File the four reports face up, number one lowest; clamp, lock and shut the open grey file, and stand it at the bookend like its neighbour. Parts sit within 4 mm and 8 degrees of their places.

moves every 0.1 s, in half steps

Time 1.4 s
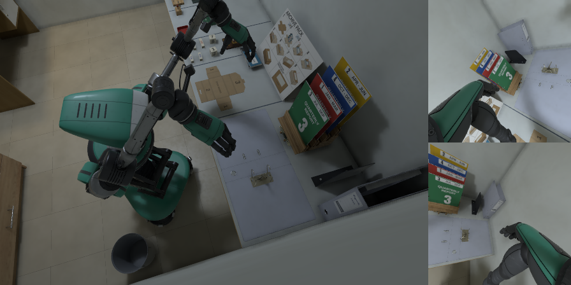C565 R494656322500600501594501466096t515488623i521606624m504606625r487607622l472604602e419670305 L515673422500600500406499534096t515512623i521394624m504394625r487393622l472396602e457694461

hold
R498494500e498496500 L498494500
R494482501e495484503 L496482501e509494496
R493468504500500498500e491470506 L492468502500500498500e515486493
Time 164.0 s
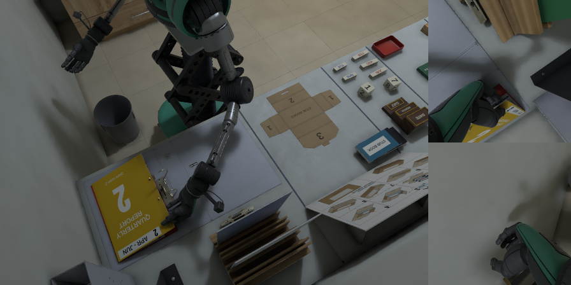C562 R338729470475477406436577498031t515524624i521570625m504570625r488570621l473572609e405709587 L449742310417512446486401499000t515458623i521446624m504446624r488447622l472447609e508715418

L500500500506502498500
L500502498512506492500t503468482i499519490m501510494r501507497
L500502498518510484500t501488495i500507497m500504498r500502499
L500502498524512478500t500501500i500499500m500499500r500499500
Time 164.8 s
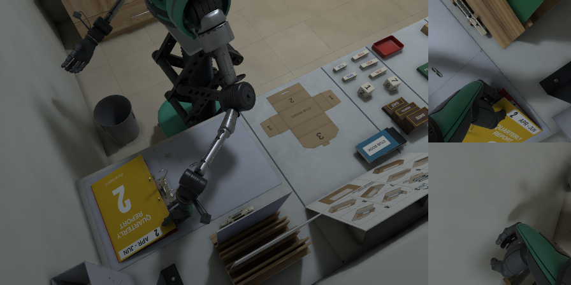C562 R338729470475477406436577498031t515524624i521570625m504570625r488570621l473572609e405709587 L450745311423550460456413477005t515463623i521443624m504443624r488444622l471442610e507705403

L528498514514500472500t500513500i500487501m500488501r500488499l501483499
L540496522510500480500t500507501i500495501m500497501r500494499l503494498
L554486526498502488500t500504501i500497501m500497501r500496499l502493499
L566474528486504494500l500501500
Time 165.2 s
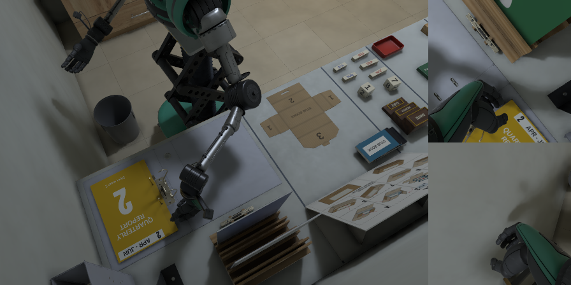C562 R338729470475477406436577498031t515524624i521570625m504570625r488570621l473572609e405709587 L460743315431561461445421475020t515471624i521436625m504437625r488436621l474432609e512702403

L572462528476506494500r500499500e568504558
L574454524468508492500l499501500
L574450520464508490500
L576452518464508490500l500501500
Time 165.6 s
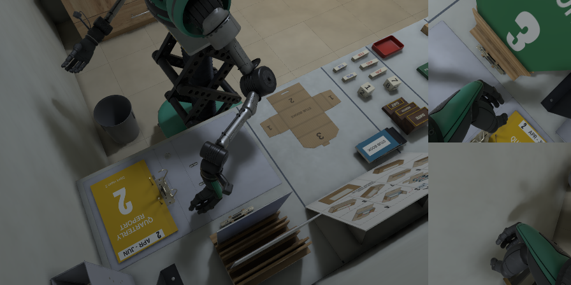C562 R338729470475477406436576498031t515524624i521570625m504570625r488570621l473572609e405709587 L476733320432555451439421497020t515471624i521436625m504436625r488435621l473433609e525704416

L576452514464508490500
L576452512464508492500
L578454512464508492500
L580456512462506492500e526500576
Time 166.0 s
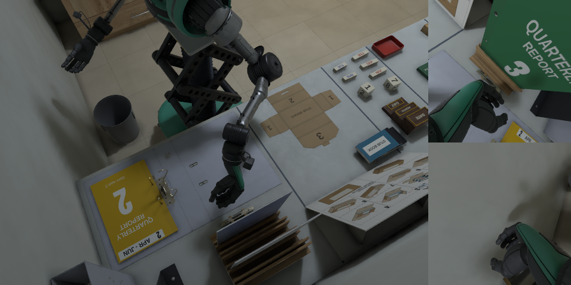C562 R338729470475477406436576498031t515524624i521570625m504570625r488570621l473572609e405709587 L493722322432545442434428522020t515471624i521436625m504436625r488435621l473433609e532705432

L582458514462506492500
L584456516464508492500
L588456518464508490500
L590458520464506490500
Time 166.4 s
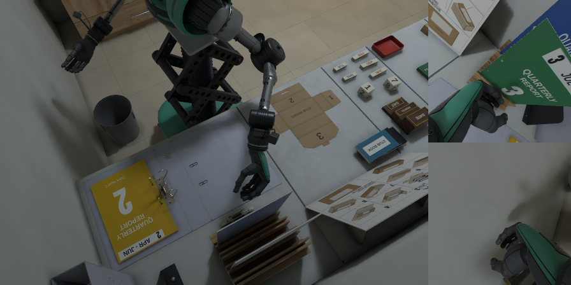C562 R338729470475477406436576498031t515524624i521570625m504570625r488570621l473572609e404709587 L511712325431534436431442543020t515471624i521436625m504436625r488435621l473433609e536704447

L588460520464506492500e508488562
L588458516464508492500
L586456512462508492500
L580456506462506492500
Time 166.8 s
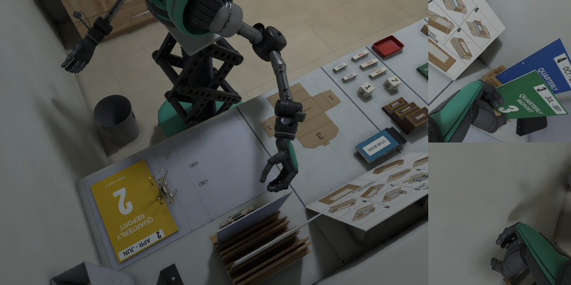C562 R338729470475477406436576498031t515524624i521570625m504570625r488570621l473572609e405709587 L529702329429520433431460561020t515471624i521436625m504436625r488435621l473433609e538701458

L572456496464506490500
L566454486464508490500
L558450472464508490500
L550450462464506492500
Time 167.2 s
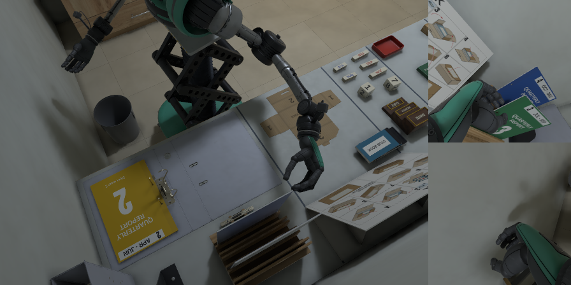C562 R338729470475477406436576498031t515524624i521570625m504570625r488570621l473572609e405709587 L543691325426507433433483573020t515471624i521436625m504436625r488435621l473433609e537703455

L534458464470506492500
L522470472478504494500
L510482484
hold
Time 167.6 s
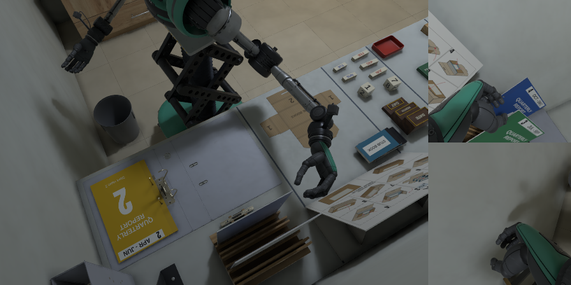C562 R338729470475477406436577498031t515524624i521570625m504570625r488570621l473572609e405709587 L547686320424501435435494576020t515471624i521436625m504436625r488435621l473433609e533706444

hold
hold
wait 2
L500502500
hold
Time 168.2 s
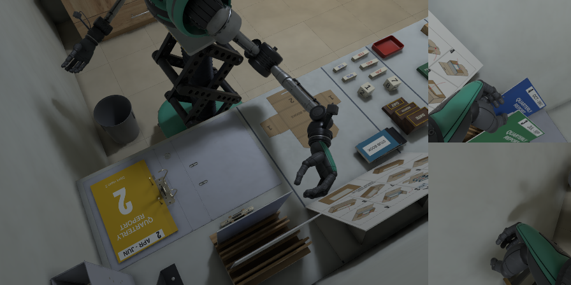C562 R338729470475477406436576498031t515524624i521570625m504570625r488570621l473572609e405709587 L547686320424501435435494576020t515471624i521436625m504436625r488435621l473433609e533706444

hold
L500500498
hold
hold
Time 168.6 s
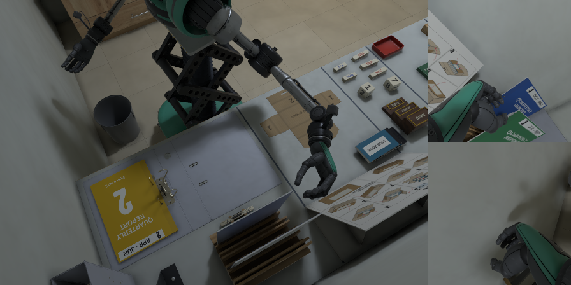C562 R338729470475477406436577498031t515524624i521570625m504570625r488570621l473572609e405709587 L547686319424501435435494576020t515471624i521436625m504436625r488435621l473433609e533706444

L490498494t500499500i500501500m500501500r500502500l500501500
L478498488t501491498i500505499m500503499
L466498482t500499500i500501500m500501500
L458498478498502498500t501491498i500505499m500503499
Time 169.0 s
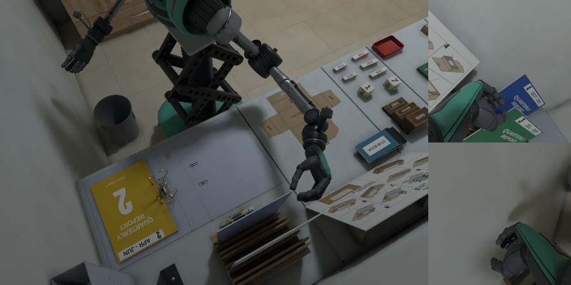C562 R338729470475477406436576498031t515524624i521570625m504570625r488570621l473572609e405709587 L542686317424501435435494576013t515466623i521439625m504438625r488437621l473434609e533707443

L456498478t499503501i500498500m500499500
L460500480496500498500t500502501i500501500m500502500r500502500l500503500
L470500486494502498500t499501502i500502501m500504501r500504500l500505500
L480500490492504496500t500498501m500504501r500504500l500505500
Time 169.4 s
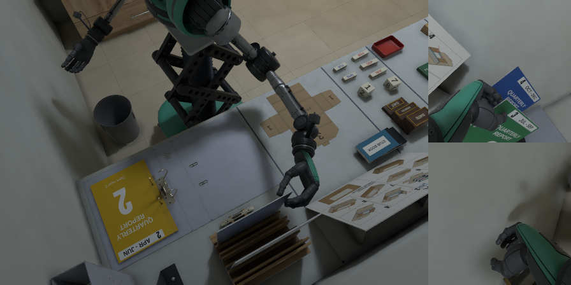C562 R338729470475477406436577498031t515524624i521570625m504570625r488570621l473572609e405709587 L534686313423500436436498577012t515467624i521440625m504440625r488440621l473438609e531708441

L488502496490506494500t500496500i500504500m500504500r500504500l500504500
L494502500488508494500t500495499i500503499
L498500502490508494500t501488496i500506498m500504498
L500500502494504496500t500498500i500501500m500501500
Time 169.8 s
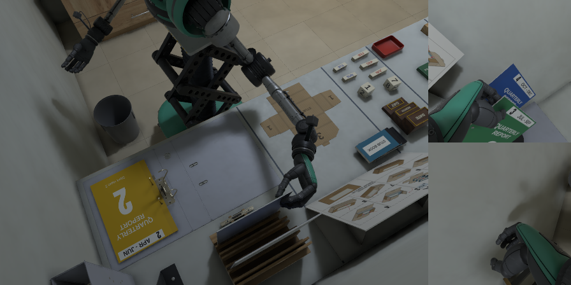C562 R338729470475477406436577498031t515524624i521570625m504570625r488570621l473572609e405709587 L533686313420499440440507580001t515460623i521444625m504444624r488443621l473440609e527711438

L500498500496502498500t501495498i500503499m500502499r500505500l500503500
Lt501492497i500506498m500502499r500506500l500506500
L500500500t501493497i500505498m500501499r500505500
Lt501490496i500507497m500502499
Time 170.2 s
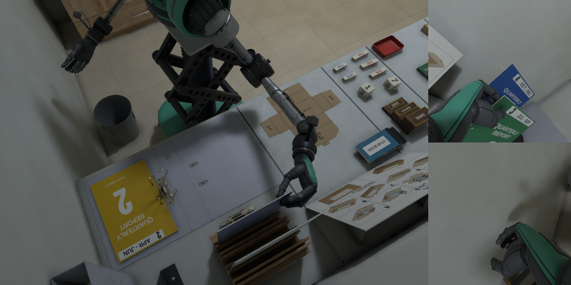C562 R338729470475477406436576498031t515524624i521570625m504570625r488570621l473572609e405709587 L533686313420499440441508580000t516459623i521444625m504445624r488448622l473446609e526711437

Lt503475488i499516493m500507497
Lt506461475i498524488m501511495
Lt507458471i498526486m501512494r501507497
Li497527485r501508496l500501500
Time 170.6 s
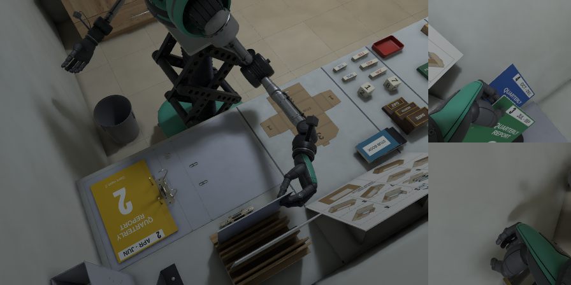C562 R338729470475477406436576498031t515524624i521570625m504570625r488570621l473572609e405709587 L533686313420499440441508580000t516456622i521445625m505446624r488448622l473446609e526711437

Li498528484m500513493
hold
hold
hold
L498498502500500500500
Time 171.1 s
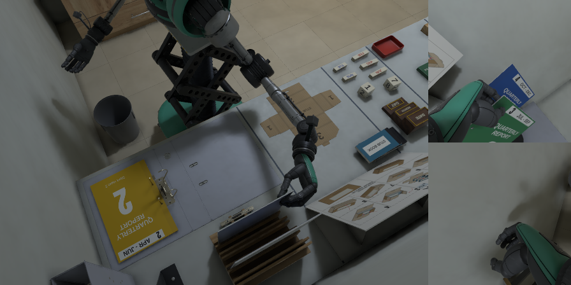C562 R338729470475477406436576498031t515524624i521570625m504570625r488570621l473572609e405709587 L533686313420498440440509580000t516457622i521445625m501447624r487449621l473447609e526712437

L496492504498500498500
L496480506494500498500
L496464508492500500500e504498504
L494444510486500504500e502498502
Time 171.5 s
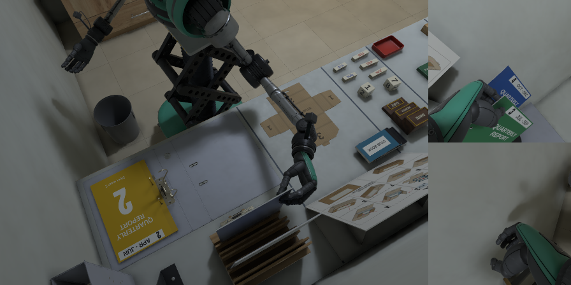C562 R338729470475477406436577498031t515524624i521570625m504570625r488570621l473572609e405709587 L532682314420497440440512579000t516457622i520445625m501447623r487449621l473447609e526712437

L494430512482498504500t506460472r501506498e496502498
L492434514484496504500
L492448512488496504500
L494470508
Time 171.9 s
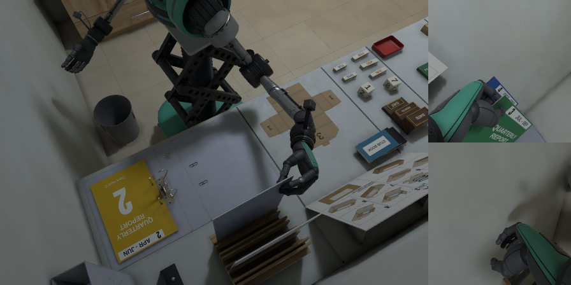C562 R338729470475477406436577498031t515524624i521570625m504570625r488570621l473572609e405709587 L530669317421489439438520576000t516457622i520445625m501448623r487451621l473447609e525712437

hold
Lt505460472i499529483
hold
L498498500
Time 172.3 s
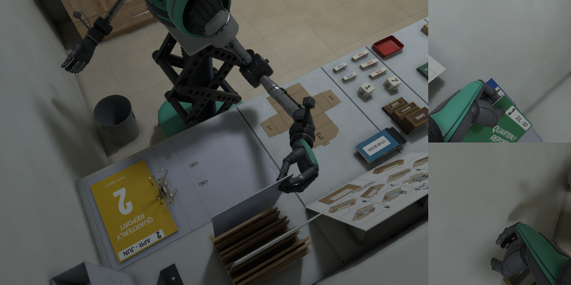C562 R338729470475477406436576498031t515524624i521570625m504570625r488570621l473572609e405709587 L530668317421488439438520576000t516457622i520445625m502448623r487451620l473447609e525712438

L488496502504502504500
L474494504510502508500
L458490504516504514500
L446488506522506518500
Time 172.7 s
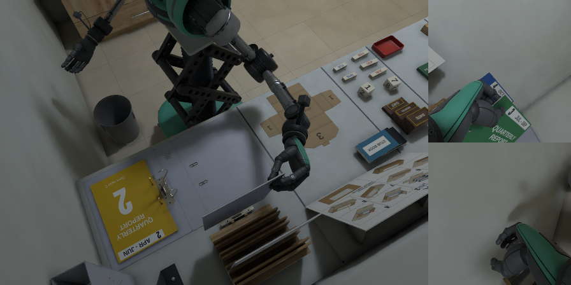C562 R338729470475477406436576498031t515524624i521570625m504570625r488570621l473572609e405709587 L523667317421488440439509579000t516457622i520445625m502448623r487451620l473447609e529710441

L440488506524506518500
L440488504526506518500t504460472i499530483m503512493
L442490502526506520500
L442494502526506522500m502511494
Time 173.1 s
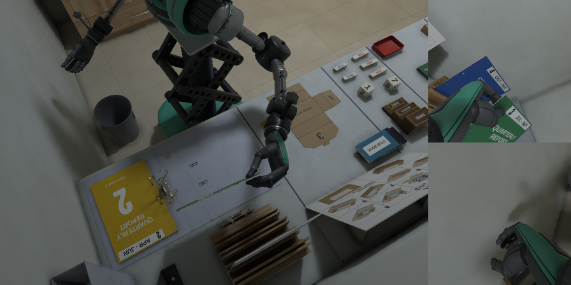C562 R338729470475477406436576498031t515524624i521570625m504570625r488570621l473572609e405709587 L511665318420489441443486581000t517457622i521446625m509448623r487451620l473447609e539700445

L442496500524506522500m496509496
L442498498524506520500
L442504498526504520500
L442508498526504520500t504460473m501512493
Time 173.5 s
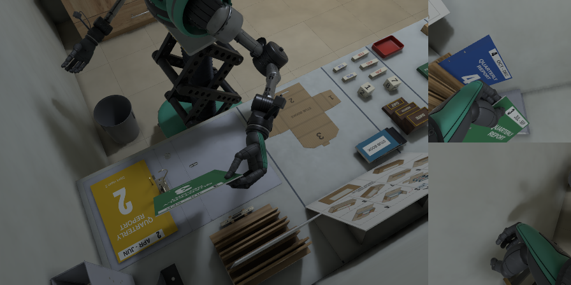C562 R338729470475477406436577498031t515524624i521570625m504570625r488570621l473572609e405709587 L498666318420488441449463577000t515457622i520445625m503447624r487449621l473447609e537702441

L440510496526506520500
L438516496526506520500e492502472
L436522496526506520500m497511494r502507497e492502472
L434528496526504518500e488504472
